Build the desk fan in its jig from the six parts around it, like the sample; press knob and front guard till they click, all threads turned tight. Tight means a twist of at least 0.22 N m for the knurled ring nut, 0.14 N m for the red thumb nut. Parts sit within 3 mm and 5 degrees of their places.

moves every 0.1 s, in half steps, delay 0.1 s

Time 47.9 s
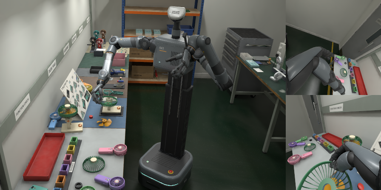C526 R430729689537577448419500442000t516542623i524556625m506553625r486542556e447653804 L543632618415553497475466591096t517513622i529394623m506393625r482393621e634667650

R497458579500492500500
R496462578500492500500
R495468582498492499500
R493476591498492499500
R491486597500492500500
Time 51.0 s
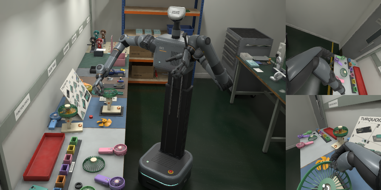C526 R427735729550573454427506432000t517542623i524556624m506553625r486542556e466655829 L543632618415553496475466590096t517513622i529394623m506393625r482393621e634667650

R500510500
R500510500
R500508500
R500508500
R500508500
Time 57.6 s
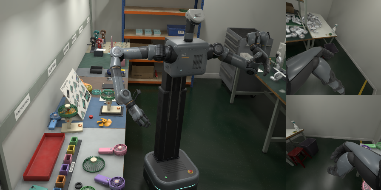C526 R512722608567573509507506400024t517526623i525567625m506567625r487541566e459646703 L673632629449552432414466537096t517513622i529394623m506393625r482393621e704667724

B558496431
R497502498500502500500 B562496428
R497502500 B565495424
L496500499 B567495421
B569494419
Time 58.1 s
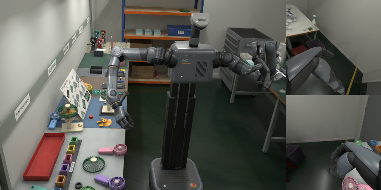C526 R486722599567574490479506402024t517526623i525567625m506567625r487541566e461646704 L647632574433552448427466559096t517513622i529394623m506393625r482393621e703667661

B570494418
L496498499 B571494418
B570494419
B569494420
B568494420
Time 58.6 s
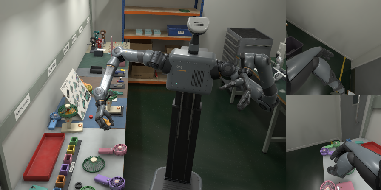C526 R454722597561574470450506414024t517526623i525567625m506567625r487541566e463646706 L599632524420553472449465579096t517513622i529394623m506393625r482393621e679667589

B566495424
B563495428
B560495431
B556496434
L502498504 B551496441
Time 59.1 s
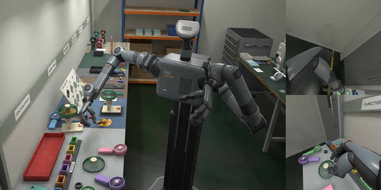C526 R426723604550574454427506432024t517526623i525567625m506567625r487541566e465646706 L544632493415553496474465590096t517513622i529394623m506393625r482393621e639667531

B547497447
B542497454
R502498501 B536498462
B529498468
R503498500 L505498504 B523498477
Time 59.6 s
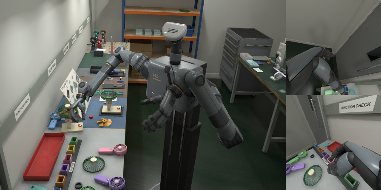C526 R410723613541573446416506446024t517526623i525567625m506567625r487541566e467646706 L506632482416553511490466593096t517513622i529394623m506393625r482393621e601667500

R503498502500498500500 B516499485
R503498500 L508498503 B510499493
hold
hold
R503498502
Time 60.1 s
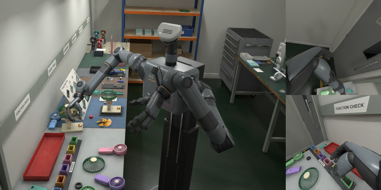C526 R404723615538573444414507449024t517526623i525567625m506567625r487541566e466646705 L494632479416553515495466594096t517513622i529394623m506393625r482393621e589667492

hold
hold
hold
hold
hold
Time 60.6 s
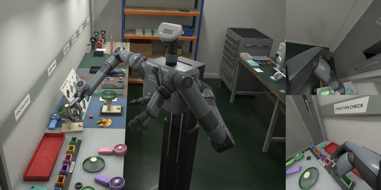C526 R404723616538573444414506450024t517526623i525567625m506567625r487541566e466646705 L494632480416553515496466594096t517513622i529394623m506393625r482393621e590667492

hold
R505508476504492505500t500497500i500503500m500504500
R511518450504484511500t500491500i501509500m500509500
R512526426508478516500t500486500i501514500m500514500
R514534413510474520500t500488500i501512500m500512500
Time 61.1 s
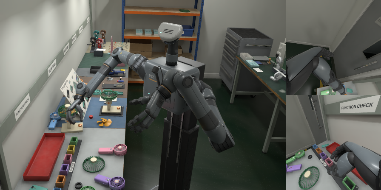C526 R406724611539576447417504445030t517523624i526570625m506570625r487541566e463647703 L494632480416553515496466594096t517513622i529394623m506393625r482393621e589667492

R517536405509470522500
R519536403509470522500
R519536403511470521500
R519536403511470521500e443530433
R519536403509470522500e448538427
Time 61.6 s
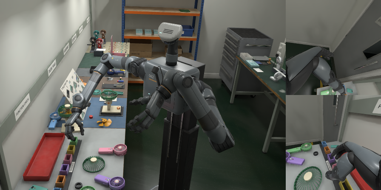C526 R410735586535587465435496424054t517512624i527582625m506582625r487541566e446653689 L494632480416553515496466594096t517513622i529394623m506393625r482393621e589667492

R520536405509470522500e450530421
R519534406510470523500e452524415
R518532408510470523500
R519532409510470520500
R519532413510472520500
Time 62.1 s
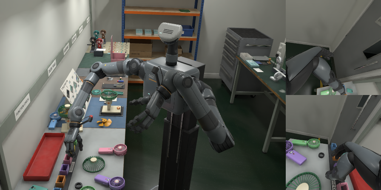C526 R415746559523596483463493408054t517512624i527582625m506582625r487541566e433662667 L494632480416553515496466594096t517513622i529394623m506393625r482393621e589667492

R516532417509472522500
R514530420509470522500
R511532423510470520500
R509532429510472520500
R504526442507478518500
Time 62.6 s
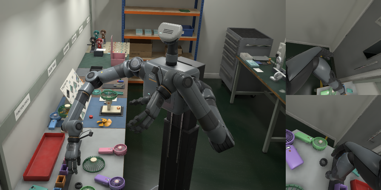C526 R418755539510599495488496401054t517512624i527582625m506582625r487541566e429668642 L494632480416553515496466594096t517513622i529394623m506393625r482393621e589667492

R500518460505484514500
R499510479502490507500
R499504494500496503500
hold
R502498501
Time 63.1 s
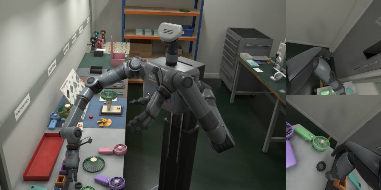C526 R418759530500600500501500400054t517512624i527582625m506582625r487541566e430672630 L494632480416553515496466594096t517513622i529394623m506393625r482393621e589667492

hold
R500502500
R504516501
R511534499
R516548499
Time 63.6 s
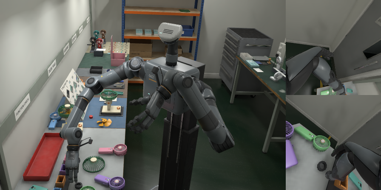C526 R419760530500600500501500400054t517512624i527582625m506582625r487541566e431672630 L494632480416553515496466594096t517513622i529394623m506393625r482393621e589667492

R513552500
R510546500
R506536499
R503526500
R502520501
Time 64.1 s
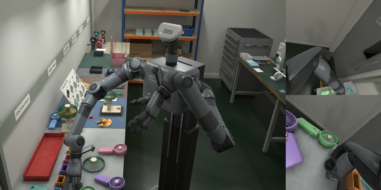C526 R422773530500600500501500400054t517512624i527582625m506582625r487541566e435680627 L494632480416553515496466594096t517513622i529394623m506393625r482393621e589667492

R500512500
hold
R500500500
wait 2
R500502500
R500504500
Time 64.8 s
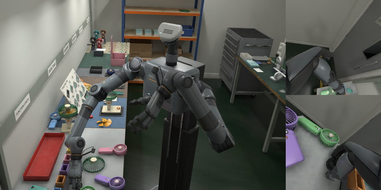C526 R422775530500600500501500400054t517512624i527582625m506582625r487541566e437683626 L494632480416553515496466594096t517513622i529394623m506393625r482393621e589667492

R500506500
R500508500
R500500500m500501500 B500500500
hold
R500500500
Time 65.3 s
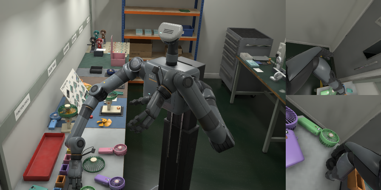C526 R422776530500600500501500400054t517511623i527582625m506582625r487541566e437683626 L494632480416553515496466594096t517513622i529394623m506393625r482393621e589667492

hold
hold
hold
R500502500t500505500i500495500m500495500
R500502500
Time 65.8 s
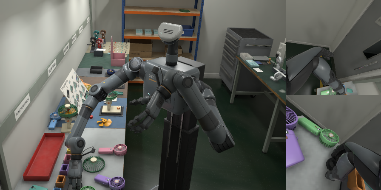C526 R422776530500600500501500400054t517511623i527582625m506582625r487541566e437683626 L494632480416553515496466594096t517513622i529394623m506393625r482393621e589667492

Rt500505500i500495500m500495500
Rt500505500i500495500m500495500
Ri500495500m500495500
Rt500504500i500495500m500495500
Rt500504500i500495500m500495500
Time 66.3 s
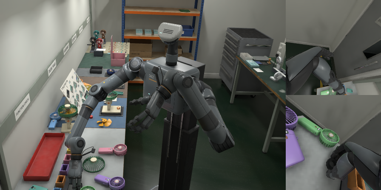C526 R422776530500600500501500400043t517516624i526574625m506575625r487541566e437683626 L494632480416553515496466594096t517513622i529394623m506393625r482393621e589667492

Rt500505500i500495500m500495500
Rt500505500i500495500m500495500
Rt500502500i499495500m500495500
Rt500504499i500499499m500499499
Rt501509499i500497499m500498499r500500499
Rt501515498i500495499m500496498r500500497
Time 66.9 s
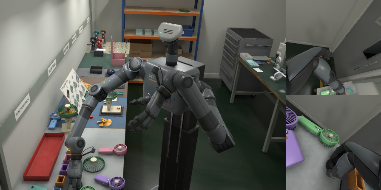C526 R422775530500600500501500400035t517517624i525569625m506569625r487541566e437683626 L494632480416553515496466594096t517513622i529394623m506393625r482393621e589667492

Rt501515497i500494499m500495498
Rt501515497i499493498m500493498r500500497
Ri499492498r500500497
R500498500
R500480503r500500497
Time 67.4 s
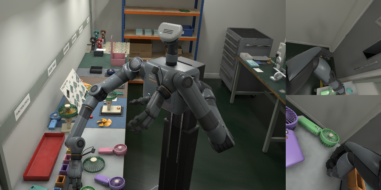C526 R422776530500600500501500400033t516519623i525568624m506569624r487541562e437683626 L494632480416553515496466594096t517513622i529394623m506393625r482393621e589667492

R501458508500498500500
R508446536500488500500r500501497
R513442565500476500500
R505444582500468500500
R493442585498466499500r500501498
